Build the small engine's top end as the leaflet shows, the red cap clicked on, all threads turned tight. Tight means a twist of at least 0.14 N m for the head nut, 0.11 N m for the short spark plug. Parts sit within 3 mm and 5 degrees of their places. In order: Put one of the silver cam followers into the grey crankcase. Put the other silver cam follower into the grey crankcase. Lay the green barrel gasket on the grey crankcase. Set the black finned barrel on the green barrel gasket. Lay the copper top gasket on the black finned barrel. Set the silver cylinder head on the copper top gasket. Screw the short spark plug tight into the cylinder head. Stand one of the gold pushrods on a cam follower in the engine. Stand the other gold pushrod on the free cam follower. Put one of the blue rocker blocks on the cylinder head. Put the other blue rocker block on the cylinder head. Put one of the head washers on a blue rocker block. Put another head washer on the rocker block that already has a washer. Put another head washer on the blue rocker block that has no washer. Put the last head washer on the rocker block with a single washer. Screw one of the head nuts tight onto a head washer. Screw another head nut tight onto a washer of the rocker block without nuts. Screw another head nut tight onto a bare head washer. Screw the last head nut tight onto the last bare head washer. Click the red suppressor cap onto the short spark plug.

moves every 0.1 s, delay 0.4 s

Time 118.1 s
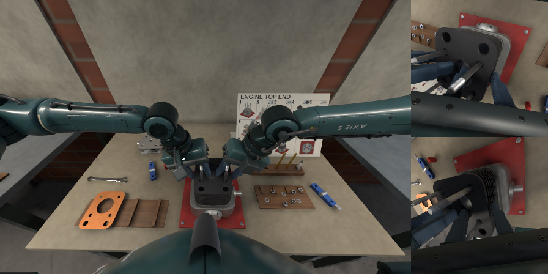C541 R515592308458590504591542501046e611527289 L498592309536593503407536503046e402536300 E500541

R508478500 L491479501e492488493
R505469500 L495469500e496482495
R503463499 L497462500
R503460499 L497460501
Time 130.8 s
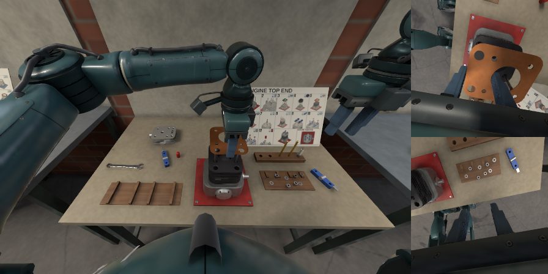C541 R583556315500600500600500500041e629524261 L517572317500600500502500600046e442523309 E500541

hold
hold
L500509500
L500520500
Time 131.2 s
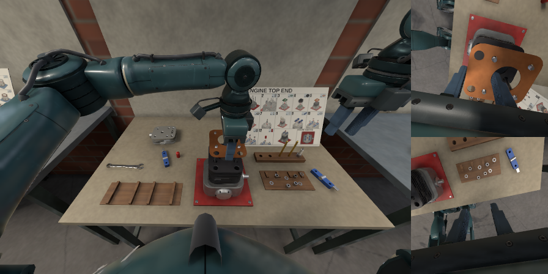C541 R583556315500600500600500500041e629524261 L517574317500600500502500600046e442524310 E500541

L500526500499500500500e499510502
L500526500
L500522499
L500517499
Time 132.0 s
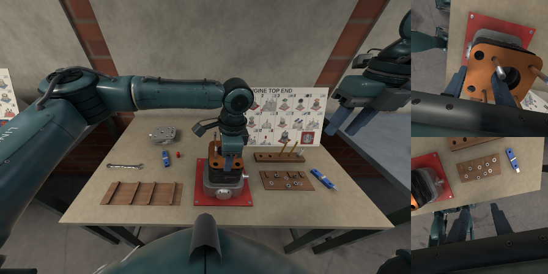C541 R583556315500600500600500500041e629524261 L517589317500600499502501600046e442530311 E500541

hold
hold
hold
L500487500
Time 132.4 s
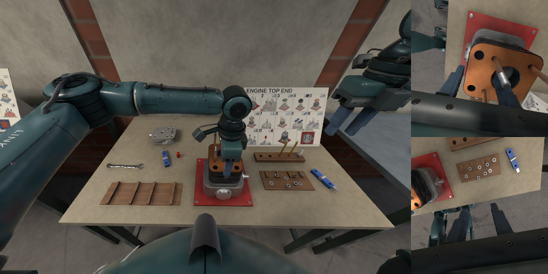C541 R583556315500600500600500500041e629524261 L517591317500600499502501600057e442532311 E500541

L500472500
L500459501
L497453500e499475495
L488455500e491475494
L477462500
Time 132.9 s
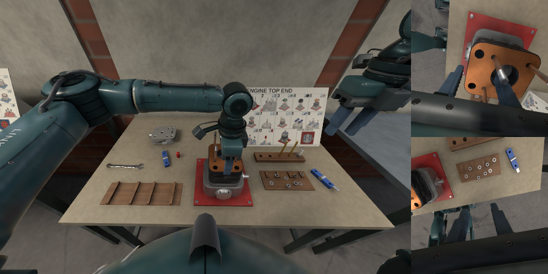C541 R583556315500600500600500500041e629524261 L517585317500600499502501600057e442529311 E500541

L463474499
L453484498
L448489498
L447491498e452500486
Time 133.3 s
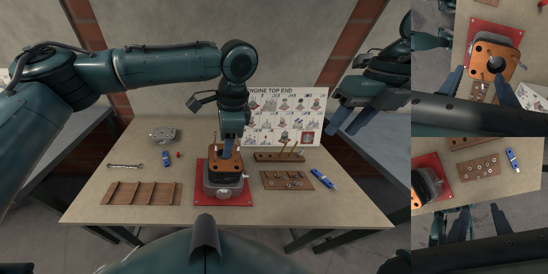C541 R583556315500600500600500500041e629524261 L512566318500600499502501600057e437520308 E500541

L447492498e453500482
L447493498e454502479
L447493498
L447492499
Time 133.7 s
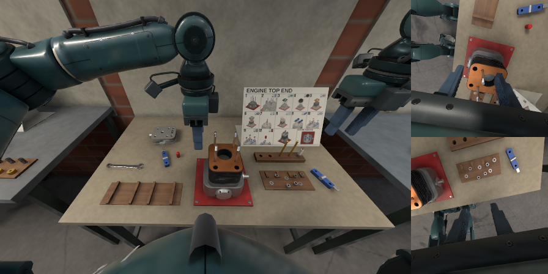C541 R583556315500600500600500500041e629524261 L491561317500600500502500600057e417519304 E500541

L447492499
L447492499e463504469
L446492498500500501500e465498464
L447492498e469499464
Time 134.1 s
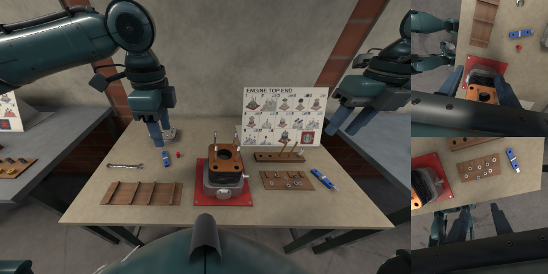C541 R583556315500600500600500500041e629524261 L468557316500600500502500600057e398521294 E500541

L447492498e473505466
L447492499
L448495499
L452498499
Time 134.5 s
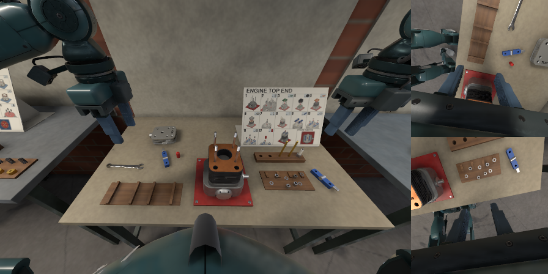C541 R583556315500600500600500500041e629524261 L445554315500600500502500600057e383522279 E500541

L465505499
L480511499
L492510500
hold
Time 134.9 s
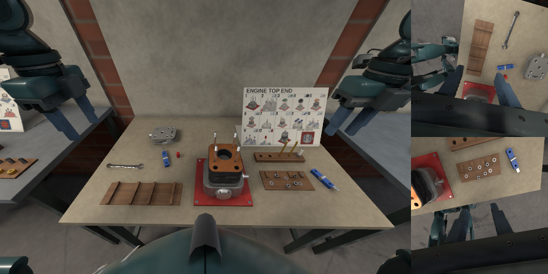C541 R583556315500600500600500500041e629524261 L423552315500600500502500600057e374527266 E500541

hold
hold
hold
B501500500
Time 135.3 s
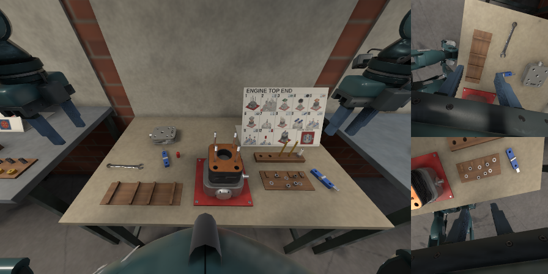C541 R583556315500600500600500500041e629524261 L418555315499600499502501600057e372529263 E500541

B509498500
L500500500 B523494500
L501501502500500500500 B538490500
L501501503 B548488500
B552487500
B551487500
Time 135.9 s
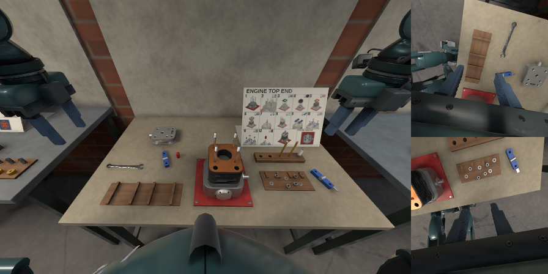C541 R583556316500600500600500500041e630524263 L418555315499600500502500600057e373529265 E500541

B543489500
B530492500
B514496500
hold
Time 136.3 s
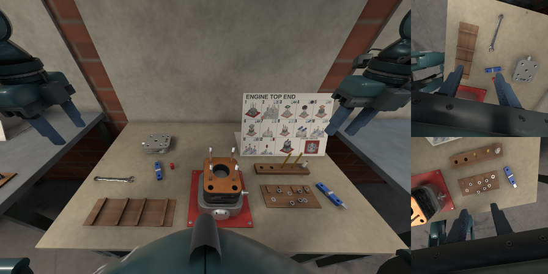C541 R583556315500600500600500500041e629524260 L418555315499600500502500600057e372529262 E500541

hold
hold
hold
hold
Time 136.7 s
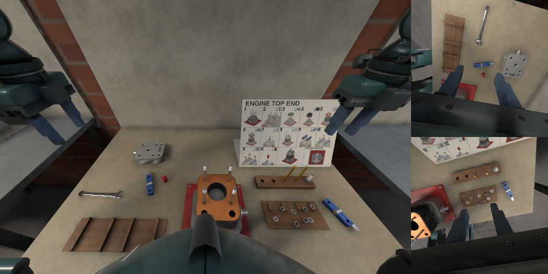C541 R583556315500600499600500500041e629524260 L418555315499600499502501600057e372529262 E500541

hold
L499507506500486500500
L499513513500471500497
L499517518500463500500
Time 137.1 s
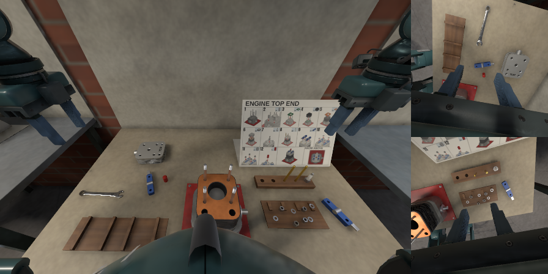C541 R583556315500600500600500500041e629524261 L418555315499600500502500600057e372529263 E500541

L499518519500461500500
L499519519500460500500
L499519519500459501500e503500507
L499518519500459501500
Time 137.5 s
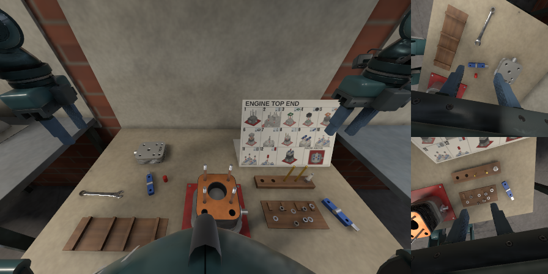C541 R583556315500600500600500500041e629524261 L418560320500600500461500592054e373530264 E500541

L498518519500460500497
L498519518500460500500
L498519519500459500500
L499518519501459500500
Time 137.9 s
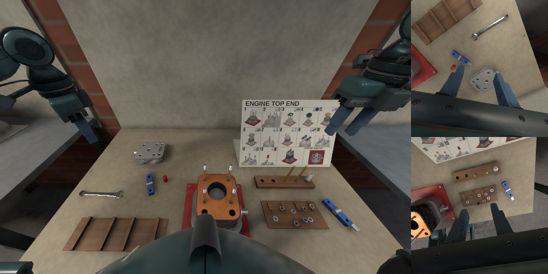C541 R583556315500600500600500500041e629524261 L417567328500600499420500560054e375531268 E500541

L499518519501459501500e506500510
L499518518500459501500
L499519518500459500496
L498520518500459500500
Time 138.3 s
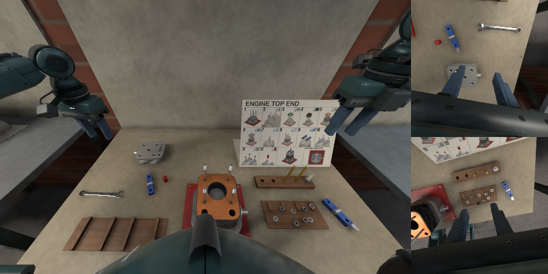C541 R583556315500600500600500500041e629524261 L417576336500600500400500503051e377533273 E500541

L498519518501460500497
L499519518501460501500
L499520517500459501500e509503512
L499521517500459500500e509502511
